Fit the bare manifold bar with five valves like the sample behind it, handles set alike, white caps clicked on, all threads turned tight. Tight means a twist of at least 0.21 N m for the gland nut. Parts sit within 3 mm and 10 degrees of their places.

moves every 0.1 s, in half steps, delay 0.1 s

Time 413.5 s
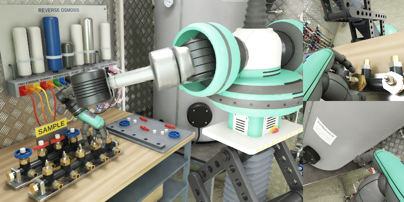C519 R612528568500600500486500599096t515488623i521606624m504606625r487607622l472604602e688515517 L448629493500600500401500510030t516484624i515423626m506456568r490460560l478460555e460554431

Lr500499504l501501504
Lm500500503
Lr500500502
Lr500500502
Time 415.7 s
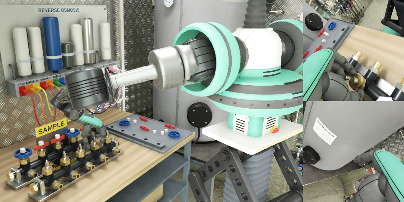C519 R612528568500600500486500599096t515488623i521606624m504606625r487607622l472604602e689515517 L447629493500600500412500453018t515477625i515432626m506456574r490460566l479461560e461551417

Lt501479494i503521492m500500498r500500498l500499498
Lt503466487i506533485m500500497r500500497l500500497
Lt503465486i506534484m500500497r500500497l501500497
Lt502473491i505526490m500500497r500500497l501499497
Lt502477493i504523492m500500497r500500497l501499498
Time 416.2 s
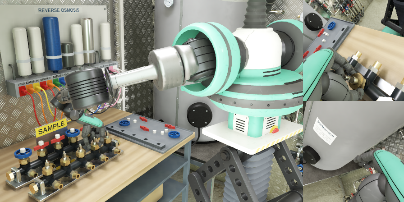C519 R612528568500600500486500599096t515488623i521606624m504606625r487607622l472604602e689515517 L447629493500600500412500453014t515475624i515435625m506456571r490460563l479461557e461551417

Lt502476492i502525490m500500497r500500497l500500498
Lt502472490i501529488m500500497r500500497l500500498
L500500497500502500500t503468488i503532486m500500497l500500498
L500500500500514500500t504470489i505530487m500500497r500499497l500499498
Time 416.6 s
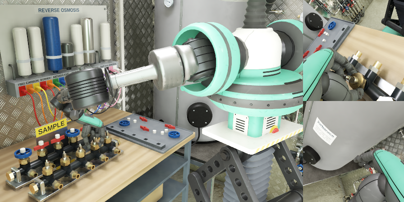C519 R612528568500600500486500599096t515488623i521606624m504606625r487607622l472604602e689515517 L447629493500600500412500453015t515475624i516435625m506456567r491460560l479460554e461551417

L499500501500526500500t504473491i505527489m500500497l500499498
L500500500500534500500t503474491m500500497
L500500500500536500500t501478493i504523492m500499498r499499499l500499499
L500500500500536500500t500474491i505527489
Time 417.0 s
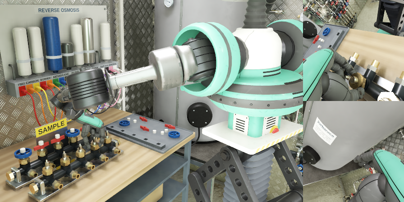C519 R612528568500600500486500599096t515488623i521606624m504606625r487607622l472604602e689515517 L447629493500600500406500467015t518475624i515435625m506456564r491459557l479459551e461552421

L500500500500534500500t498470489i505530487r499499499
L501500499500534500500t497467487i506533485r500498499
L500500497500536500500t497464484i506537481e496502532
L500500497499536501500r500499500
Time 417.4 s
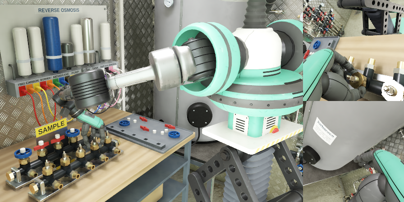C519 R612528568500600500486500599096t515488623i521606624m504606625r487607622l472604602e689515517 L447629493500600501401500490015t521474624i517435626m506455562r490457556l478458551e461554427

L500500500499534501500t496465485
L500500497499522499500t494465485
L500500494499510499500
hold
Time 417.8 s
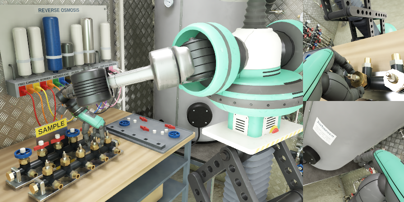C519 R612528568500600500486500599096t515488623i521606624m504606625r487607622l472604602e689515517 L447630494500600500401500511013t518473624i515435625m506455562r490457556l478458551e460554432

hold
Lt499482494i503520493
L500500494499502501500t501500500i500501500
Lt500501500i500499500
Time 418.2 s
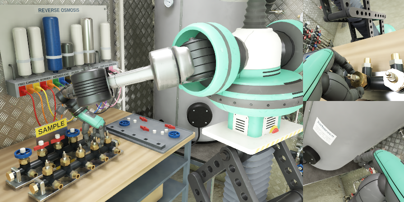C519 R612528568500600500486500599096t515488623i521606624m504606625r487607622l472604602e688515517 L447630494500600500401500512014t517474624i515435625m506455562r490457556l478458551e460554432

Lt500501500i500499500
Lt500501500i500499500
Lt501501500i501499500
Lt500507500i501492500m500501504r500502503l500501503
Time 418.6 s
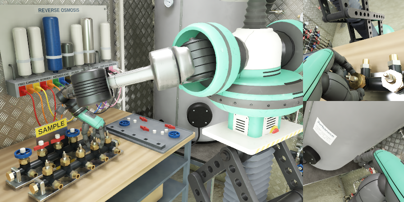C519 R612528568500600500486500599096t515488623i521606624m504606625r487607622l472604602e688515517 L447630493500600500401500513019t517477624i515431626m506455562r490457556l478458551e460554432

Lt499509500i501489499m500502507r500501503
Lt499506500i500493499m500502507r500502506l501502506
Lt499502500m500500506r500501504
L500498500i499501500m500500505l500500503
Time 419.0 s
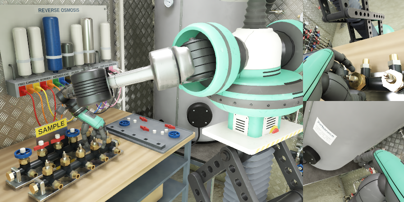C519 R612528568500600500486500599096t515488623i521606624m504606625r487607622l472604602e688515517 L447630493500600500401500513030t516484624i515422625m506457570r490459561l479460556e460554432

Lr500500502l500500502
Lm500500502r500500502l500500502
L500498500r500500502
L499496499500486500500r500500502
L500492497500464500500
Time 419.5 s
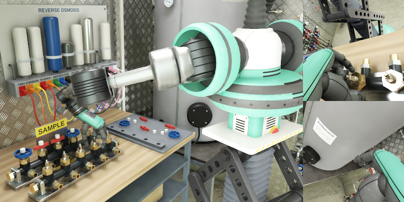C519 R612528568500600500486500599096t515488623i521606624m504606625r487607622l472604602e688515517 L447629493500600500401500513029t516484624i515423625m506457574r490459564l478461559e460554432

L500492494500448500500r500501501
L501496496500442500500
L500498500501452499500
hold
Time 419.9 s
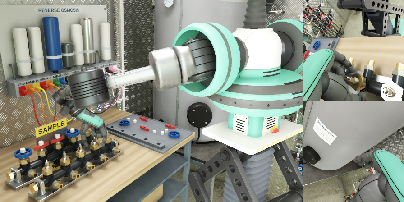C519 R612528568500600500486500599096t515488623i521606624m504606625r487607622l472604602e688515517 L447628492500600499402499482029t516484624i515423625m506457574r490460566l478461559e461553424

hold
L500500500500500500500
hold
hold
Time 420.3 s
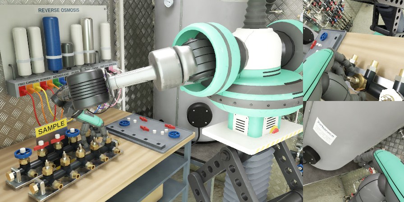C519 R612528568500600500486500599096t515488623i521606624m504606625r487607622l472604602e688515517 L447628493500600500404500471029t516484624i515423625m506457574r490460566l478461559e461553421

L501500499t499495500i500504500
L503502497500498500500
L501504496i501504500
L500504497t500496500i500504500
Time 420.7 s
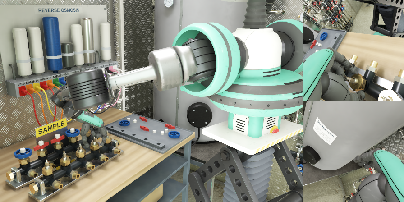C519 R612528568500600500486500599096t515488623i521606624m504606625r487607622l472604602e688515517 L447628492500600500405500470024t515480624i515426625m506457574r490460566l478461559e461552421

L500504500i500504500
L500506500t500497500
Lt500496500i500504500
Lt500501500
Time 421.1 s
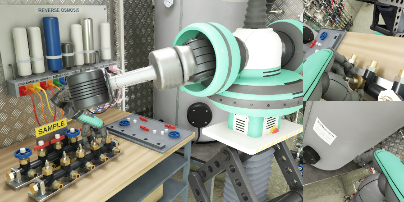C519 R612528568500600500486500599096t515488623i521606624m504606625r487607622l472604602e688515517 L447629492500600500405500470019t515477624i515430625m506457573r490460566l478461559e461553421

Li500504500
Li500504500
Li500504500
Lt501486497i502512497m500500499r500500499l501500499
Lt502471491i504525490m500500497r500500497l501500497
Lt504462485i506535483m500500497
Lm500500497r500500497l500500497
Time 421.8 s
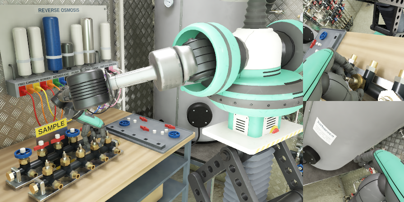C519 R612528568500600500486500599096t515488623i521606624m504606625r487607622l472604602e688515517 L448629492500600500405500470015t515476624i515435625m506456572r490460565l479461558e461553421

L499502499500502500500t504462485i507535483m500500497r500500497
L500502497500514500500m500500497r500500497l501499498e499496510
L499502499500528500500m500500497r500500497l501499498
L499502499500536500500
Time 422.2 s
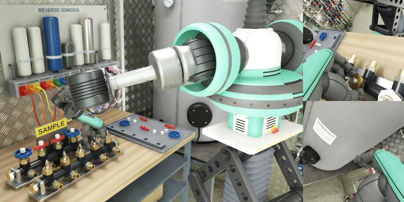C519 R612528568500600500486500599096t515488623i521606624m504606625r487607622l472604602e688515517 L448629492500600500404500473014t515475624i515435625m507456568r490460561l479460555e461553422

L499502499500538500500m500500497r500499497l500500498
L499502499500540500500
L500502497500540500500t498464484m500500497l500499498
L500502497500540500500
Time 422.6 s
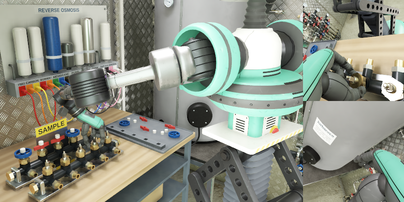C519 R612528568500600500486500599096t515488623i521606624m504606625r487607622l472604602e688515517 L447629493500600500400500498014t522474624i515435625m507456565r490460558l479460552e460554428

L499502496499536501500t493464485m500499498r499499499l500499499
L499502496497524500500
L499502496t490465485i507536482r500498499
L500500503500504500500i507537481
